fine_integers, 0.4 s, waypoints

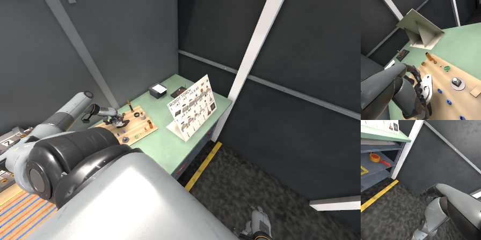R 293 -197 834, 1 1 -100, 100 0 1, 96, tips 17 -13 122, 29 106 123, 6 107 125, -18 107 121. L 204 689 914, -1 1 -100, -94 34 1, 23, tips 16 -20 109, 26 -74 108, 6 -45 64, -14 -42 57. Base. Head 40 52. Camera 108 49 1548, 48 40 -78, 64 -77 0
29333,-19698,83426,22206,22218,176,9600,1684,-1275,12192,2906,10600,12348,560,10704,12460,-1798,10684,12107,20420,68869,91366,18073,-25684,-126,2330,1591,-1957,10868,2644,-7370,10850,560,-4502,6365,-1351,-4238,5667,0,0,0,6984,9002

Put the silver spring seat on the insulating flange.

29332,-19660,83428,22216,22214,-2,9600,1682,-1267,12195,2905,10594,12351,560,10697,12462,-1797,10676,12109,21960,66556,92079,9577,-29838,-54,795,2053,-4322,9946,2455,-5280,9871,560,-4504,6356,-1328,-4159,5713,-2,1,1,6975,8999
